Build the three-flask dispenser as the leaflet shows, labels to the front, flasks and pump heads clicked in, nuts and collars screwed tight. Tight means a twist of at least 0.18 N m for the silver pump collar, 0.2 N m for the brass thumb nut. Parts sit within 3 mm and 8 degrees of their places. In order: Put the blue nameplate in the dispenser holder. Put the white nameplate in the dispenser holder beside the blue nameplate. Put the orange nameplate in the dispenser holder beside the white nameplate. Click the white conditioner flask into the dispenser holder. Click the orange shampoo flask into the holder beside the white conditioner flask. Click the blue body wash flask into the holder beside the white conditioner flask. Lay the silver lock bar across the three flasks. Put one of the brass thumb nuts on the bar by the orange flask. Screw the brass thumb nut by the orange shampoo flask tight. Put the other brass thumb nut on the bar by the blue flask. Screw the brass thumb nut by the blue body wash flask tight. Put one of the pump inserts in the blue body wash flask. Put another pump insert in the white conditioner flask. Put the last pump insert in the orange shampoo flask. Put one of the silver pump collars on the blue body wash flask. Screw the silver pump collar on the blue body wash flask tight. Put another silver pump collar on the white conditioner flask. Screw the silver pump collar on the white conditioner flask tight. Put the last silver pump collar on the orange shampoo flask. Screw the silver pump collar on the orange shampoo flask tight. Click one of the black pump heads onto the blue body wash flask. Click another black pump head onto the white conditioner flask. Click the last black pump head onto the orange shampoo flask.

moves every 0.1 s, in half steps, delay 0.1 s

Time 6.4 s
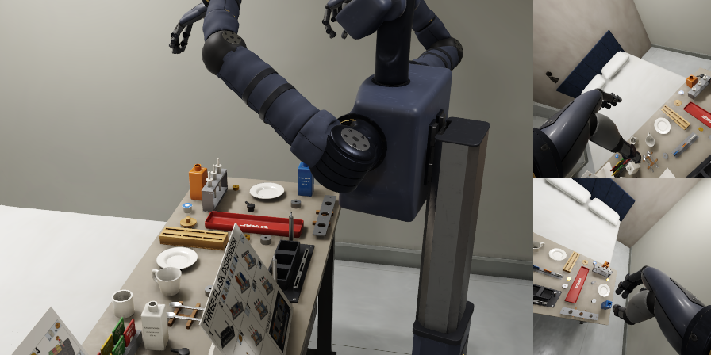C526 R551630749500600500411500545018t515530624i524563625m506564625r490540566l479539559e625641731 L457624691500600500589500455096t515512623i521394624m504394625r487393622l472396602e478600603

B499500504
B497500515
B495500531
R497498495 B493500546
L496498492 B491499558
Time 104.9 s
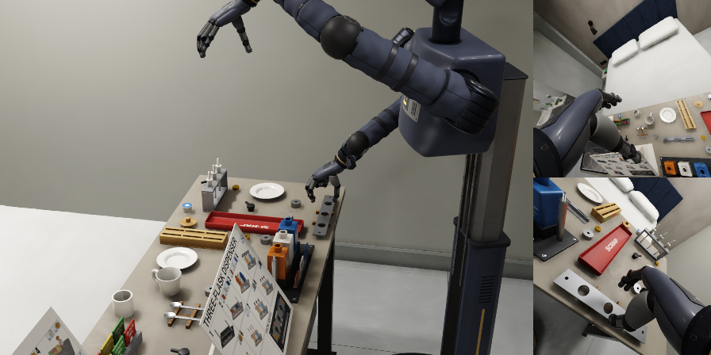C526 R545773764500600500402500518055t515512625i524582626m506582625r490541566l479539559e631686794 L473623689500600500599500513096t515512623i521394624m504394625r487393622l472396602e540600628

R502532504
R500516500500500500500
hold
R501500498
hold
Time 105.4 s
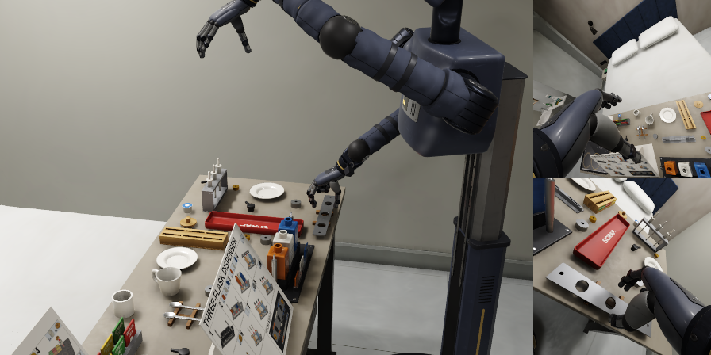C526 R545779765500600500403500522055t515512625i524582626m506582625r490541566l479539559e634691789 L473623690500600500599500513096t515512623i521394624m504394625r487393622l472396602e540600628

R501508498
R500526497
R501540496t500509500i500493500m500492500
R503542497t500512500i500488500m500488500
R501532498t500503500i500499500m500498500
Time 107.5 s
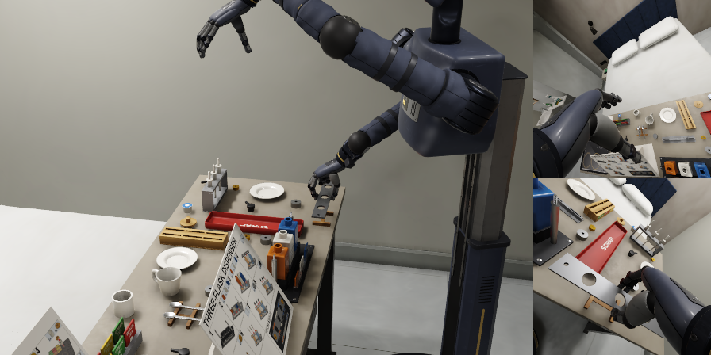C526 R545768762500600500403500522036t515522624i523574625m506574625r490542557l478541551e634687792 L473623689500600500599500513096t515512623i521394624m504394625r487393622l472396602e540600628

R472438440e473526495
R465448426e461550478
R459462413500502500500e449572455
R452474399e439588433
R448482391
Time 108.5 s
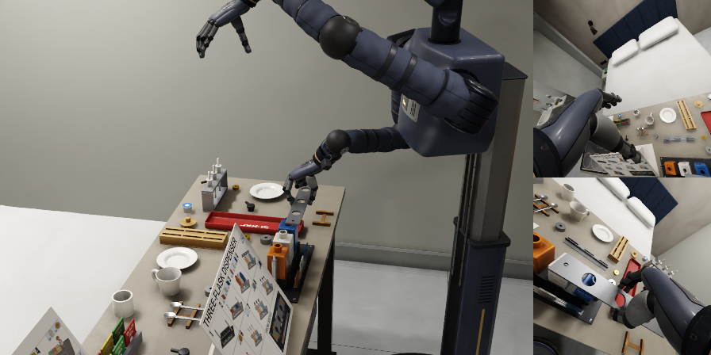C526 R523749718500600500403500524036t515522624i523574625m506574625r490543556l478542551e606718761 L473623689500600500599500513096t515512623i521394624m504394625r487393622l472396602e540600628

R451494393499502502500e398510440
R455502404e392496466
R464514431e416490479
R482526466e462494489
R496528489e495498496
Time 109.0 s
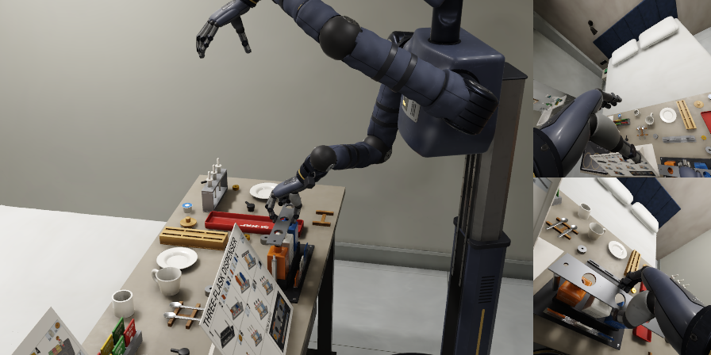C526 R509749689499600501403499525036t515522624i523574625m506574625r490543556l478542551e581720746 L472623689500600500599500513096t515512623i521394624m504394625r487393622l472396602e540600628

R503516497e503500500
hold
hold
hold
hold
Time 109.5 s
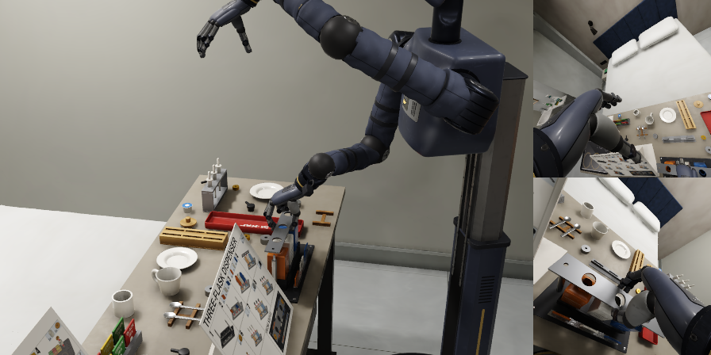C526 R509753687499600500403499524036t515522624i523574625m506574625r490543556l478542551e581720745 L473623689500600500599500513096t515512623i521394624m504394625r487393622l472396602e540600628

R502504501500498497500
R502510501500496497500
R500510503500496500500
R499510502
R500510500
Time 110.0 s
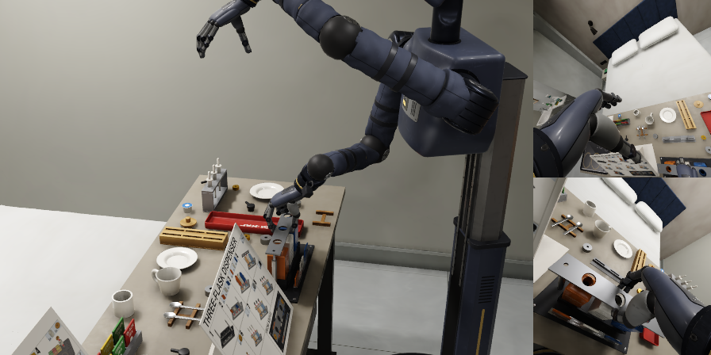C526 R509755687501600500403501522036t515522624i523574625m506574625r490543556l478542551e581720746 L473623689500600500599500513096t515512623i521394624m504394625r487393622l472396602e540600628

R501510498
R501510498
R500510500
R502510501
R502512501
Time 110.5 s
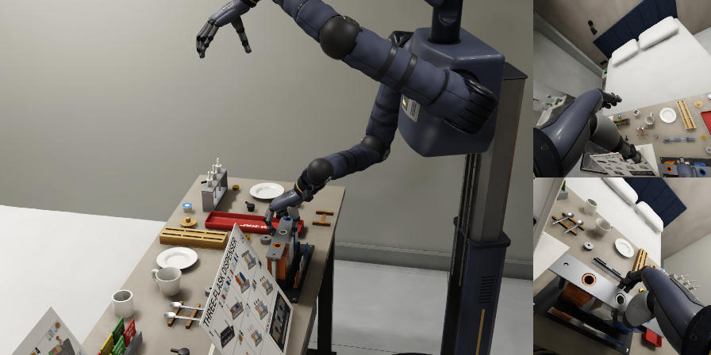C526 R508758687500600500402500522036t515522624i523574625m506574625r490543556l478542551e581720746 L473623689500600500599500513096t515512623i521394624m504394625r487393622l472396602e540600628

hold
R500502500
hold
hold
hold
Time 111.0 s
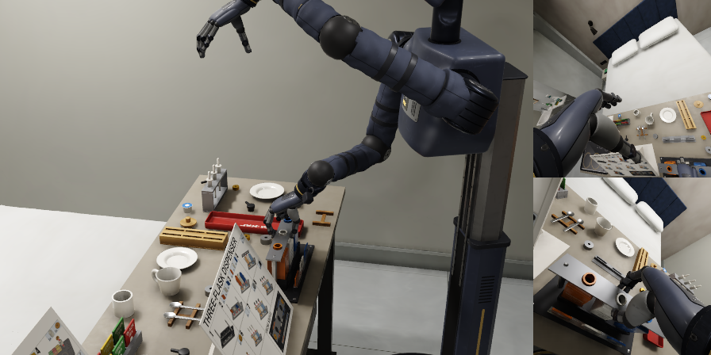C526 R508759687500600500402500522036t515522624i523574625m506574625r490543556l478542551e582720746 L473623689500600500599500513096t515512623i521394624m504394625r487393622l472396602e540600628

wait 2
Rt501511498i500495499m500495499
R500498500t500499500i500499500m500499500
Rt500499500i500502500m500501500
Rt500498500i500503500m500503500
Rt500498500i500504500m500504500
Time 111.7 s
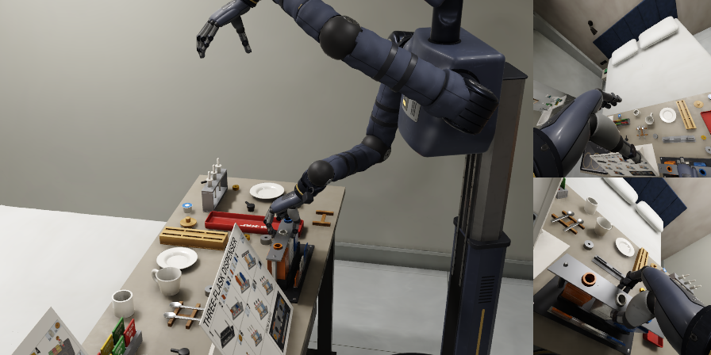C526 R509759687500600500402500522039t515520625i524574625m506574625r490543556l478542551e582720746 L473623689500600500599500513096t515512623i521394624m504394625r487393622l472396602e540600628

Rt500491500i500508500m500508500r500499502l500499501
Rt500492500i500505500m500505500r500497503l501497503
Rr500498506l500499504
Rr500499504l501498504
Rr500500503l501499506
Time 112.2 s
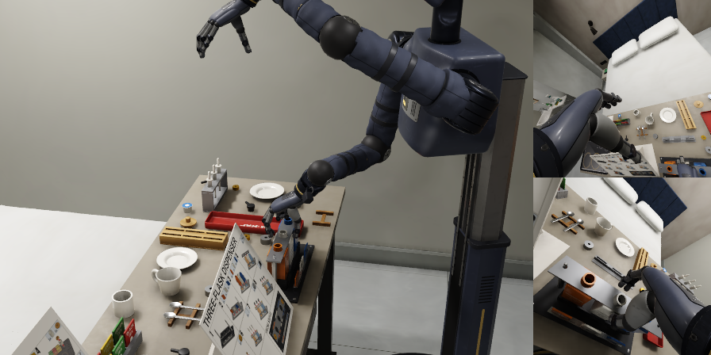C526 R508759687500600500402500522054t515512625i524582625m507582625r490540558l478540553e582720746 L473623689500600500599500513096t515512623i521394624m504394625r487393622l472396602e540600628

R501498498r500500502
R501484498r500500502l500500503
R500468500r500500502
R500452500r500500502l500500501
R500444500r500500502
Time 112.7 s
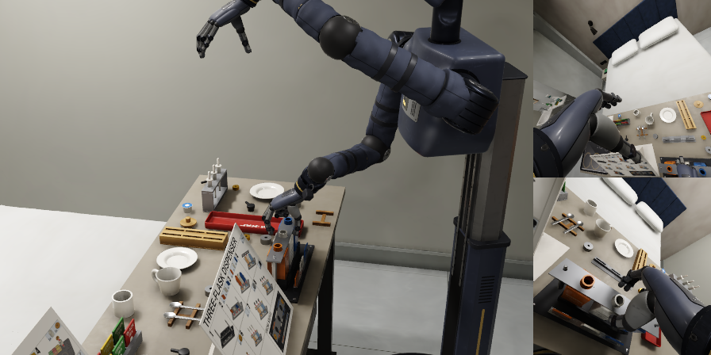C526 R509756687500600500402500522055t515511625i524582625m507582625r490540564l479539559e581720746 L473623689500600500599500513096t515512623i521394624m504394625r487393622l472396602e540600628

R500450500r500500502
R500464500e484496497
R500482500
hold
hold
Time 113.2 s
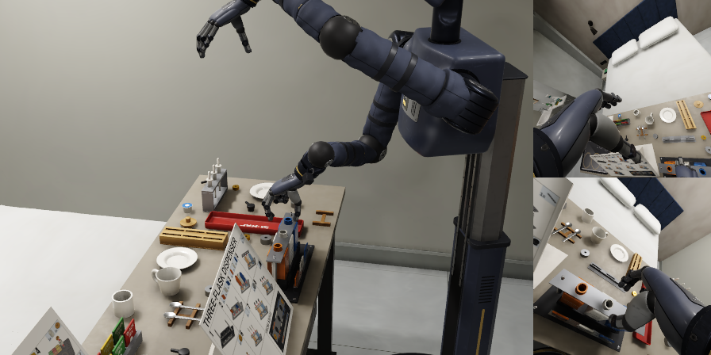C526 R509745687500600500402500522055t515511625i524582625m507582625r490540566l479539560e578719745 L473623689500600500599500513096t515512623i521394624m504394625r487393622l472396602e540600628

B501500500
B509500499
B524500499
B536500499
B540500499
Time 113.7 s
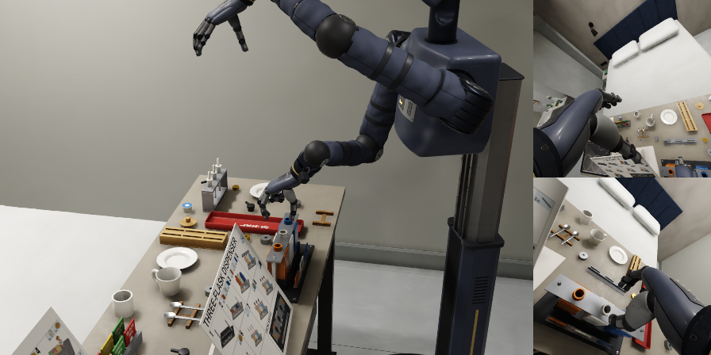C526 R504744687500600500403500523055t515511625i524582625m507582625r490540566l479539560e574719745 L469622689499600500599501513096t515512623i521394624m504394625r487393622l472396602e535600628

B534500498
B520500499
R513492500
hold
hold
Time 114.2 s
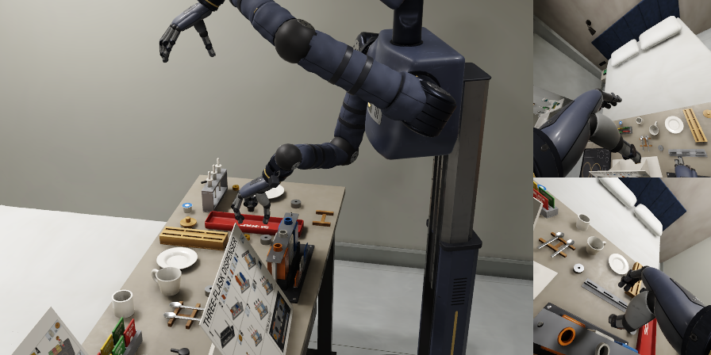C526 R487746685502600500403502523055t515511625i524582625m507582625r490540566l479539560e561719743 L449625688501600500599499512096t515512623i521394624m504394625r487393622l472396602e521600626

hold
hold
hold
hold
hold
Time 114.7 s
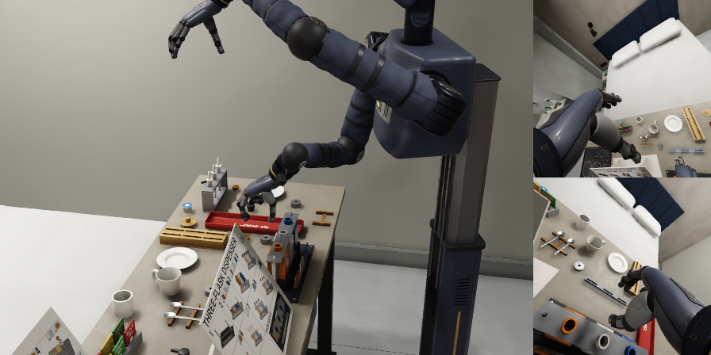C526 R490745686501600500403501523055t515511625i524582625m507582625r490540566l479539560e561719743 L454624688500600500599500512096t515512623i521394624m504394625r487393622l472396602e522600626

hold
R510494503t500501500i500499500 L517492501
R500502521500504500500t500505500i500495500m500496501
R491512542500510500500
R484518568500516500500t500505500i500495500m500495500
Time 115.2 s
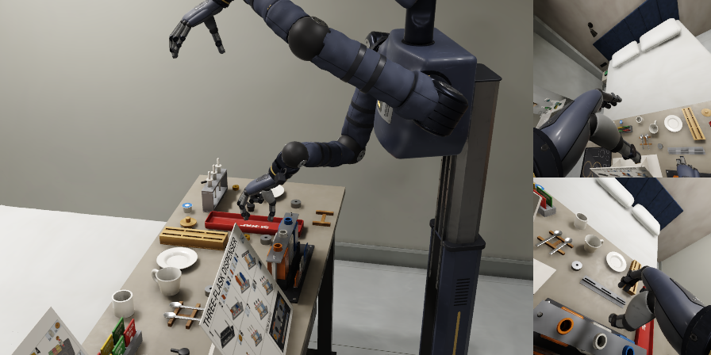C526 R490745689500600500403500525051t515514625i524579626m506580625r490540566l479539560e561719744 L455623688500600500599500512096t515512623i521394624m504394625r487393622l472396602e521600626

R488520589500520500500t500504500i500495500m500494500
R490520604500522500500t500504500e522490558
R491520613500524500500t500502500i500499500m500499500e522488561
R487522615500526500500t500509498i500495499m500496498r500500498l500500498e524486555
R484524612500526500500t500501500i500499500m500500499r500501500l501500500e524486549
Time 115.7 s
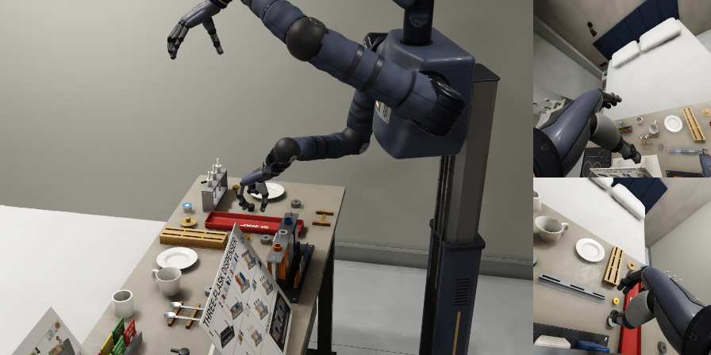C526 R487751715500600499410501544039t515519625i524574625m506574625r490540566l479539560e567718757 L455623688500600500599500512096t515512623i521394624m504394625r487393622l472396602e521600626

R483524614502524501500r500500501e521484546
R485524613502524501500i500502500m500502501r500500501l500500501e519484542
R487522615500526500500t500499500i500501500e515484539
R487522615500526500500e510484535
R487522615502526501500e508484531
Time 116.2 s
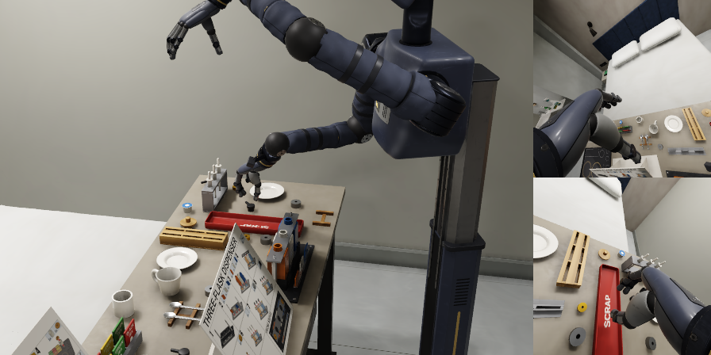C526 R482757747500600499423501564038t515520624i524573625m506574625r490540566l479539560e572713770 L454624688500600500599500512096t515512623i521394624m504394625r487393622l472396602e521600626

R485522613502524501500e504484527
R485522613502524501500e499486523
R485524613502526501500e493488520
R485524613500526500500
R486520616500526500500
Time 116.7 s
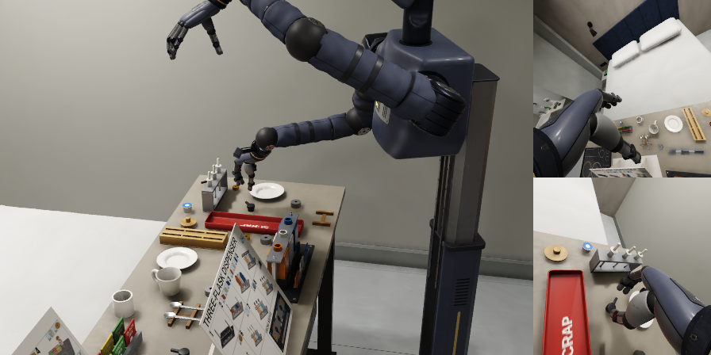C526 R478764778500600499441500580038t515520624i524573625m506574625r490540566l478539560e573709777 L454624688500600500599500512096t515512623i521394624m504394625r487393622l472396602e521600626

R485520613502526501500
R487522612502524501500
R487522612502524501500
R486522609503524500500e454482508
R488526592503522500500e452482504
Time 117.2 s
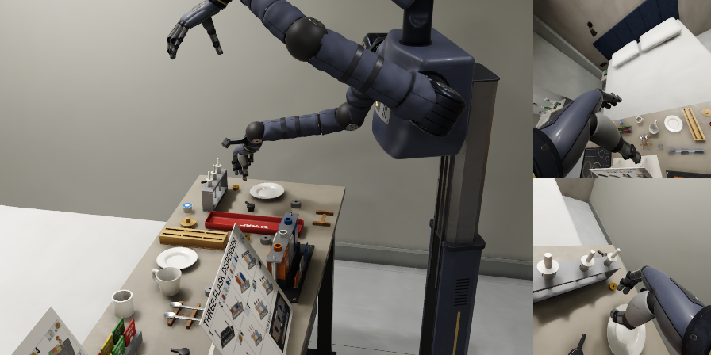C526 R475770809499600499461500592038t515520624i524573625m506574625r490540566l478539560e566706780 L454623688500600500599500512096t515512623i521394624m504394625r487393622l472396602e521600626

R490530568502516501500
R495534537500508500500
R498534514
R499522502
hold
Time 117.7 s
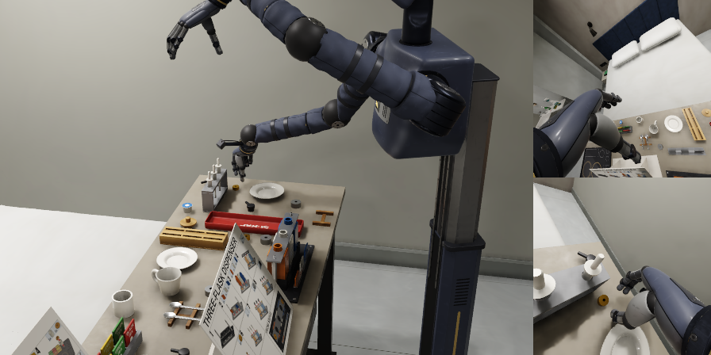C526 R473779822500600499470501596038t515520624i524573625m506574625r490540566l478539560e555704779 L454624688500600500599500512096t515512623i521394624m504394625r487393622l472396602e521600626

R501500498502500501500
R501500498
hold
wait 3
R498500499
hold
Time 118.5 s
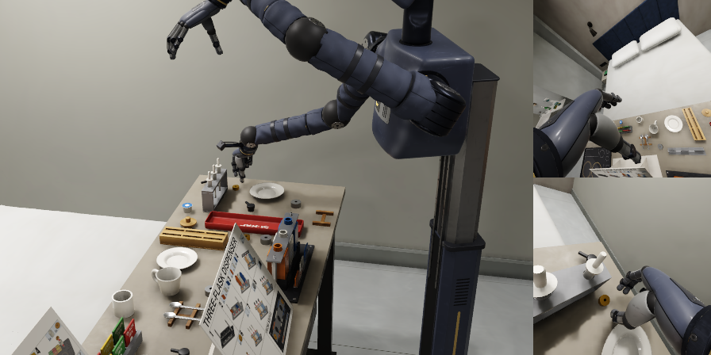C526 R473779822499600500470500596038t515520624i524573625m506574625r490540566l478539560e555704778 L454624688500600500599500512096t515512623i521394624m504394625r487393622l472396602e521600626

hold
hold
R494510498
R487520494
R481528492501502498500
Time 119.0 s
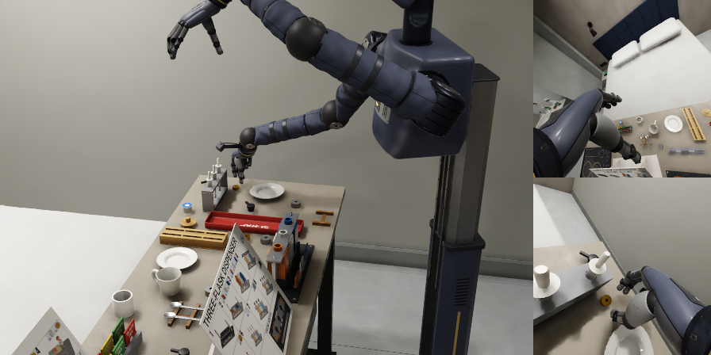C526 R472781822499600500470500596038t515520624i524573625m506574625r490540566l478539560e553704778 L454623688500600500599500512096t515512623i521394624m504394625r487393622l472396602e521600626

R481532494t500504500i500496500m500496500
R488530495t500511500i500489500m500488500
R497526497500500500500t500504500i500498500m500498500
R501514498t500501500i500498500m500498500
Rt500504500i500496500m500496500
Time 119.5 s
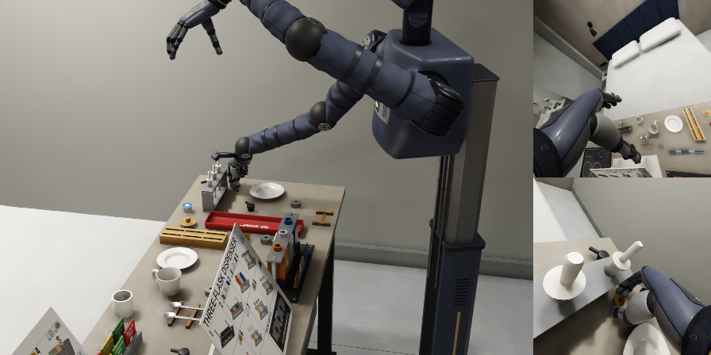C526 R469789820500600500471500596025t515527624i524567625m507567625r490540566l478539560e544703772 L454624688500600500599500512096t515512623i521394624m504394625r487393622l472396602e521600626

Rt500504500i500495500m500495500
Rt500504500i500495500m500495500
Rt500503499i500498499m500499499
Rt501508497i499496498m500497498r500500498l500501498
R500500500t501513496i499494498m499495498r500500497l501500497
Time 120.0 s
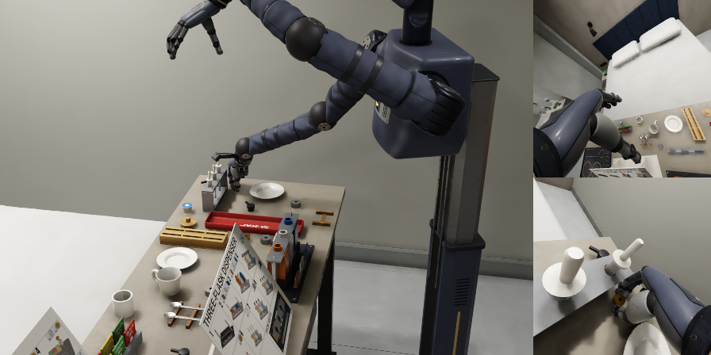C526 R469789820500600500471500596019t515529625i524564626m507563625r490540566l478539560e543703772 L454624688500600500599500512096t515512623i521394624m504394625r487393622l472396602e521600626

Rt501513496i499493498r500500497l501501497
R500496500m500495498r500500497l501501497
R500478500i499492498m500495498r500500497
R500456500r500500497l500500498
R502434494t501507499i499494499m500497499r500500497l500500498
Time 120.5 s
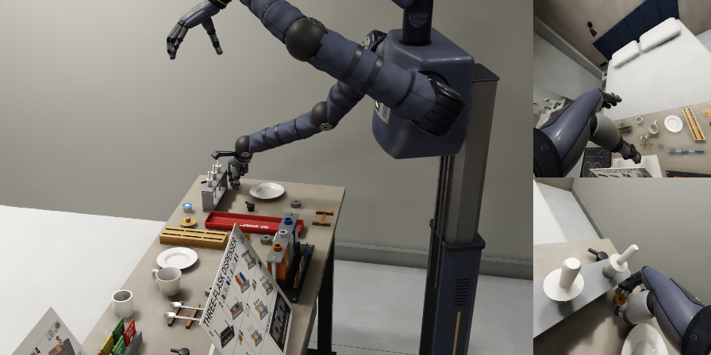C526 R468785820500600500471500596016t515531623i524563625m506562624r490540561l479540555e545703773 L454624688500600500599500512096t515512623i521394624m504394625r487393622l472396602e521600626

R503420487t501508498l500500498
R506418474t502510498i498493498m500496499r500501497l500501498
R509422458t502512497l500501498
R512436439t502513496m500495498e532504511
R514452428498496499500r499501499l500501498
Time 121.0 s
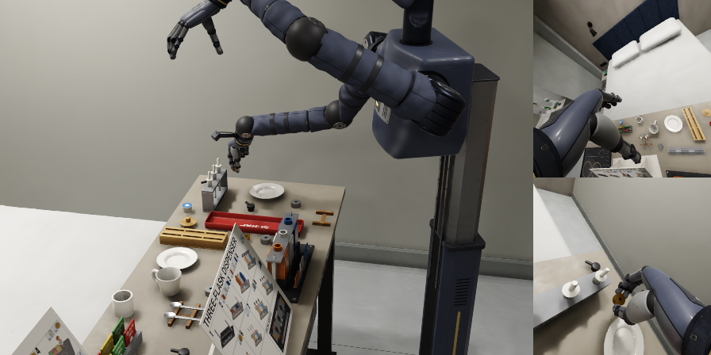C526 R470765813499600501471499596016t515531624i524563626m506562625r490541557l478541552e557704779 L454623688500600500599500512096t515512623i521394624m504394625r487393622l472396602e521600626

R515468424498472499500i499492497
R515480421498450499500r499501499
R519488406498448499500
R523490389500456500500
R524490379500460500500e531506500
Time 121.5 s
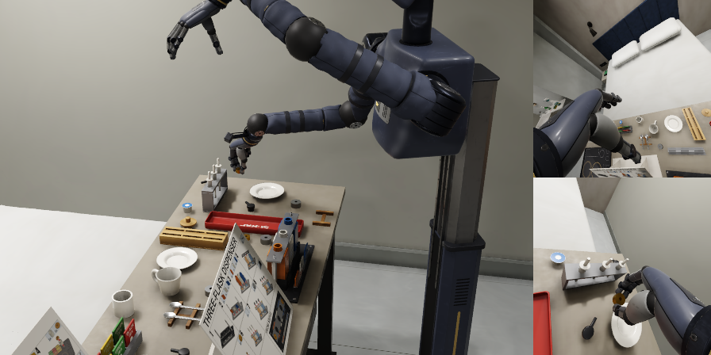C526 R475758790500600500442500581016t515531624i524563625m506562625r490542556l478542551e568705782 L454623688500600500599500512096t515512623i521394624m504394625r487393622l472396602e521600626

R522488377498462499500e523504498
R523488380498464499500e515506494
R524488382498464499500
R524488382498462499500
R523488380499462502500
